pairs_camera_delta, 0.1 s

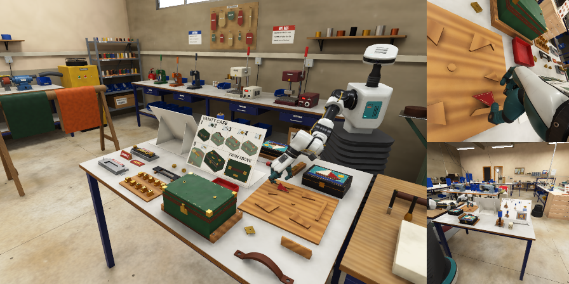R 313 187 1111, 9 86 51, -95 23 -22, 28, tips 16 17 107, 16 77 107, 7 44 74, -10 40 66, -21 39 60. Base. Camera 1457, 0 -93 -37

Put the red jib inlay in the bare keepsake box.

position x=+1 y=+11 z=+6 grip=+1 thumb thumb_x=-1 thumb_y=+0 thumb_z=+0 index index_x=+0 index_y=+0 index_z=+1 middle middle_x=+0 middle_y=+0 middle_z=+0 ring ring_x=+0 ring_y=+0 ring_z=+0 little little_x=+0 little_y=+0 little_z=-1 | base forward=+0 left=+0 turn_left=+0.0
